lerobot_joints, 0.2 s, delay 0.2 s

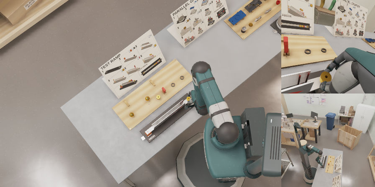R joints 75 85 119 -67 33, 184 -347 64, 35 -7 -93, -18 -98 0, 9, tips 11 30 124, 17 65 126, 7 45 63. Torso joints 975. Base. Camera 359 371 2363, 6 -32 -95, -100 5 -8
{"j1.pos": 75.1, "j2.pos": 85.4, "j3.pos": 119.4, "j4.pos": -66.7, "j5.pos": 32.7, "grip.pos": 10, "thumb_x.pos": 10.7, "thumb_y.pos": 30.5, "thumb_z.pos": 123.8, "index_x.pos": 17.4, "index_y.pos": 64.5, "index_z.pos": 125.7, "middle_x.pos": 6.6, "middle_y.pos": 44.7, "middle_z.pos": 62.9, "t1.pos": 975.5, "forward.pos": 0.0, "left.pos": 0.0, "turn_left.pos": 0.0}

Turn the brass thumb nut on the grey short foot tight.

{"j1.pos": 75.4, "j2.pos": 85.5, "j3.pos": 119.5, "j4.pos": -66.9, "j5.pos": 32.8, "grip.pos": 19, "thumb_x.pos": 11.6, "thumb_y.pos": 22.1, "thumb_z.pos": 123.9, "index_x.pos": 16.9, "index_y.pos": 71.9, "index_z.pos": 125.4, "middle_x.pos": 6.6, "middle_y.pos": 44.3, "middle_z.pos": 65.4, "t1.pos": 975.4, "forward.pos": 0.1, "left.pos": 0.0, "turn_left.pos": 0.0}
